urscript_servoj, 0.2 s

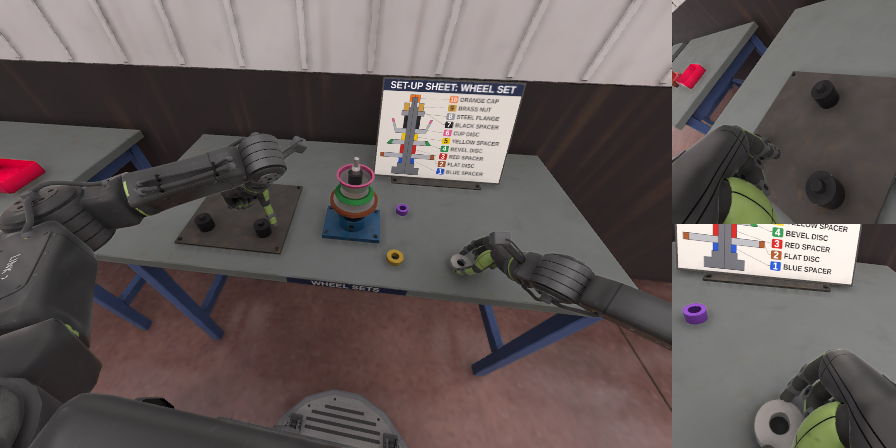R joints 60 69 -84 115 -146 41 -84, 491 -242 822, 14 45 -88, 95 -30 0, 28, tips 15 17 124, 15 75 125, 7 45 63, -10 42 56, -22 41 52. L joints 76 47 -76 110 48 -115 113, 488 274 919, 0 0 -100, -48 -88 0, 71, tips 15 12 123, 15 -104 124, 6 -44 74, -10 -40 66, -21 -39 60. Torso joints 375. Base. Camera 100 12 1342, 66 11 -74, 17 -99 0
servoj([1.0522, 1.2018, -1.4624, 2.0094, -2.5443, 0.7206, -1.4641]) # right
rq_move(182) # right
set_thumb([0.015, 0.017, 0.124]) # right
set_index([0.015, 0.075, 0.125]) # right
set_middle([0.007, 0.045, 0.063]) # right
set_ring([-0.010, 0.042, 0.056]) # right
set_little([-0.022, 0.041, 0.052]) # right
servoj([1.3288, 0.8120, -1.3253, 1.9129, 0.8435, -2.0037, 1.9779]) # left
rq_move(67) # left
set_thumb([0.015, 0.012, 0.123]) # left
set_index([0.015, -0.104, 0.124]) # left
set_middle([0.006, -0.044, 0.074]) # left
set_ring([-0.010, -0.040, 0.066]) # left
set_little([-0.021, -0.039, 0.060]) # left
set_torso([0.375])
set_base([0.000, 0.000, 0.0000])

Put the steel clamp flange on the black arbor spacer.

servoj([1.0608, 1.2045, -1.4602, 2.0117, -2.5297, 0.7245, -1.4738]) # right
rq_move(222) # right
set_thumb([0.016, 0.033, 0.122]) # right
set_index([0.016, 0.060, 0.122]) # right
set_little([-0.021, 0.040, 0.052]) # right
set_thumb([0.015, 0.012, 0.124]) # left
set_index([0.016, -0.105, 0.124]) # left
set_middle([0.006, -0.043, 0.073]) # left
set_base([0.000, 0.000, 0.0002])
